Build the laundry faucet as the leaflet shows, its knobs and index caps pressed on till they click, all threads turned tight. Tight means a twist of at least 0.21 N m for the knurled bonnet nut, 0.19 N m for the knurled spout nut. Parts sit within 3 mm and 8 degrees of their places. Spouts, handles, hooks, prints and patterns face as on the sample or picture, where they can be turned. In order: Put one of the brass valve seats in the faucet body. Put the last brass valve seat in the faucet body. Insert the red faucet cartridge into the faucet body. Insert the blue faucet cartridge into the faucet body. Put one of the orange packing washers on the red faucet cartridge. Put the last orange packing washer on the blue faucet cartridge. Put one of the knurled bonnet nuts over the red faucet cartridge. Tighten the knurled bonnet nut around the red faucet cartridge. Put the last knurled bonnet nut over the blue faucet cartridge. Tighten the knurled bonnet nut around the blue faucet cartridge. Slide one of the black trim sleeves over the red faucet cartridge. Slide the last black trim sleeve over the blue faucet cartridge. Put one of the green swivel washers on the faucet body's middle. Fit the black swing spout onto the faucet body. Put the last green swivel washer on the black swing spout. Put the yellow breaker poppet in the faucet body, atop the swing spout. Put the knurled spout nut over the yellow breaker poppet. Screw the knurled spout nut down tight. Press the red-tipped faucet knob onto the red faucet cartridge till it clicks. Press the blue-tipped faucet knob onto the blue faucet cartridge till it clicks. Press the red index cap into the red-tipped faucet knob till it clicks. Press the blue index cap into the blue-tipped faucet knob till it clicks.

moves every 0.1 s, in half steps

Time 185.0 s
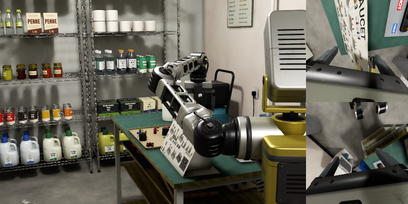C512 R650585570501600500400501509110e705543525 L545589621500600500600500491110e507547561

hold
R500496500 L500496500
R500486500e500486500 L500486500e500486500
R500474500e500472500 L500474500e500472500
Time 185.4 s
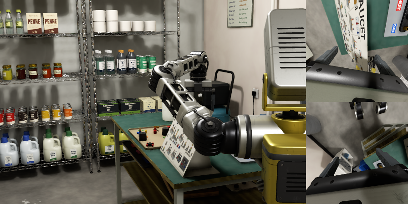C512 R650583570501600500400501509110e705542525 L545587621500600500600500491110e507546561

R500464500e500462500 L500464500e500462500
R500454500e500458500 L500454500e502458499
R500446500e497456499 L500446500e503456501
R500452500e498458501 L500452500e503458501
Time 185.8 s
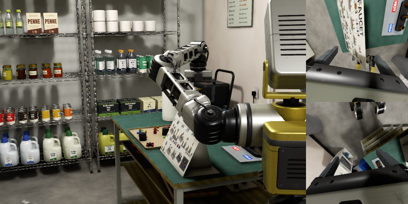C512 R650572570500600500400500509110e705533525 L545576621500600500600500490110e507537561

R500460500e500460500 L500460500e500460500
R500462500e500460500 L500462500e500460500
R500464500e500462500 L500464500e498462501
R500464500e500462500 L500464500e500462500
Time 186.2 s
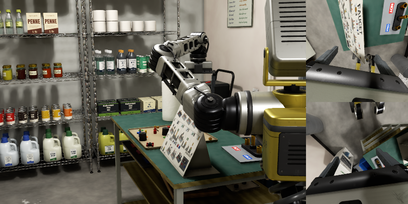C512 R650564570501600500400501509110e705524525 L545568621500600500600500491110e507528561

R500464500e500462500 L500466500e500462500
R500460500e500462500 L500460500e500460500
R500460500e500460500 L500460500e500460500
R500462500e500460500 L500460500e500462500
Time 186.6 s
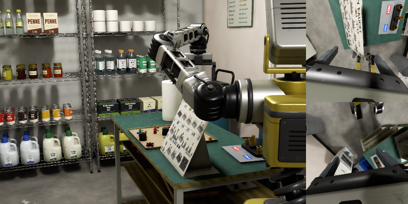C512 R650555570501600500400501509110e705515525 L545559621500600500600500491110e507519561

R500462500e500462500 L500462500e500462500
R500462500e500462500 L500462500e500462500
R500466500e503464501 L500466500e498462501
R500476500e503466501 L500476500e496466500
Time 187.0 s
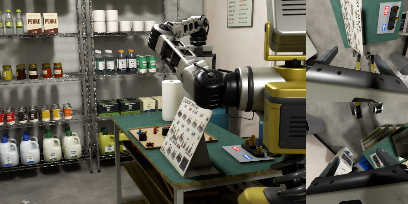C512 R650547570501600500400501509110e705507525 L545551621500600500600500491110e507511561

R500488500e502480499 L500488500e496480500
L500498500
hold
hold
hold
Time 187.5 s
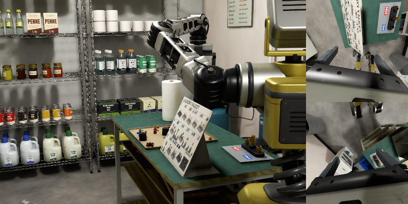C512 R650547570501600500400501509110e705504525 L545551621500600500600500491110e507509561

hold
B500500502
B500500508
B500500516
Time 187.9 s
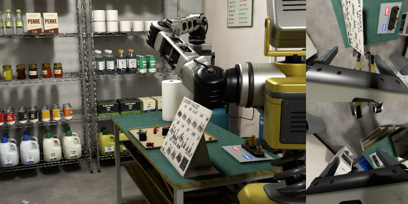C512 R649547571501600500400501508110e705504527 L543551620500600500600500492110e506509561

B500500523
B500500530
L497500499 B500500537
R498500501 B500500543
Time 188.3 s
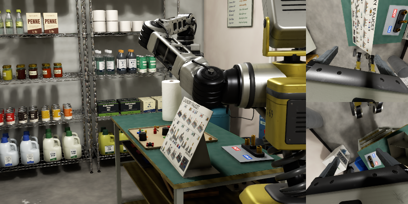C512 R640547576501600500400501498110e701504536 L530551615500600500600500502110e500509552

B500500549
B500500555
B500500561
B500500565
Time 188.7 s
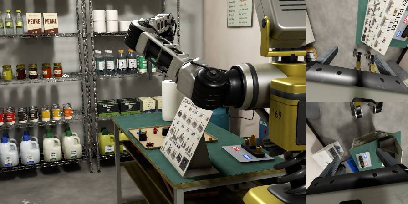C512 R623547583501600500402501480110e691504554 L508551601500600500598500520110e490509536

B500500569
L499498498 B500500573
B500500577
B500500579
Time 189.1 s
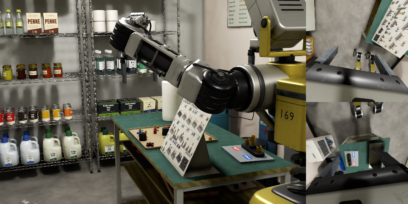C512 R600547587501600500409501458110e673504574 L484551579500600500591500542110e481509511

B500500581
L500500500 B500500582
R499500498 B500500582
B500500582
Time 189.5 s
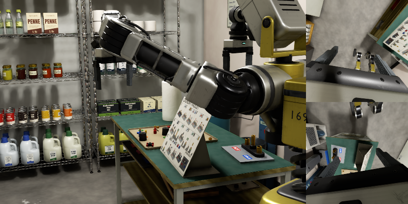C512 R575547585501600500422501437110e649504591 L464551548500600500578500563110e479509482

B500500581
B500500580
B500500578
B500500575
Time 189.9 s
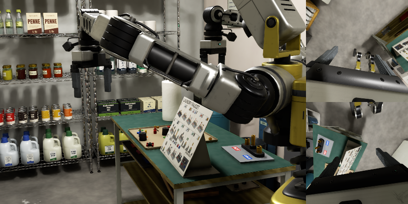C512 R551547578501600500440501420110e621504601 L453551515500600500560500580110e483509454

B500500571
B500500567
B500500563
B500500558
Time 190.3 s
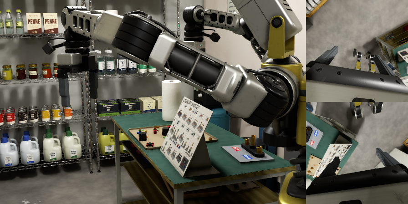C512 R534547567500600501458501409110e597504604 L450551486500600500542500591110e492509431

B500500553
R501500502 L501500502 B500500547
B500500540
B500500533
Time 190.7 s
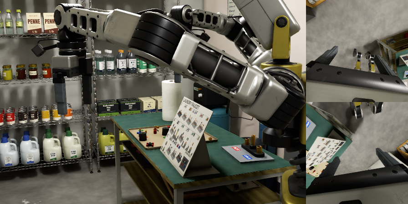C512 R523547558500600501471501404110e579504603 L452551466500600500530500596110e502509417

L499500503 B500500527
B500500520
B500500512
R501500502 L501500502 B500500505
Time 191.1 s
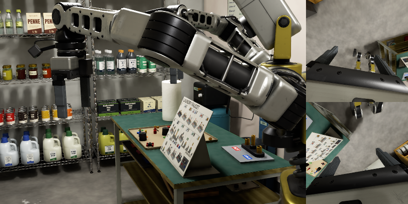C512 R519547554500600501476501403110e572504602 L453551459500600500524500597110e506509412

B505500503
B516500506
B528500512
B539501517
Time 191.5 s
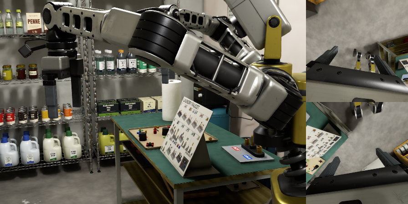C512 R510547555500600501478501402110e563504604 L446551457500600500522500598110e501509412

B548501520
B556501523
L497502499 B561501526
B563502527
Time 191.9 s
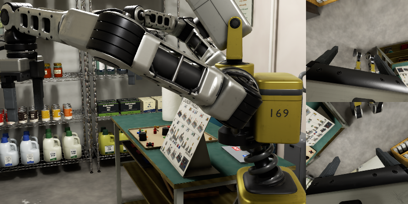C512 R480547554500600501485501401110e532504606 L423551452500600500515500599110e484509410

B563502527
B561501526
B557501524
B550501521
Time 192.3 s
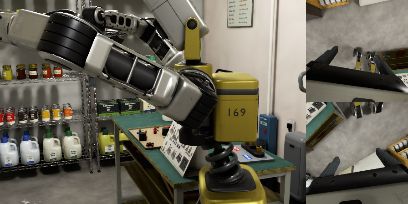C512 R449547550500600501493501400110e496504607 L400551444500600500507500600110e463509407

B541501517
L503498501 B531501513
B520500509
B509500504
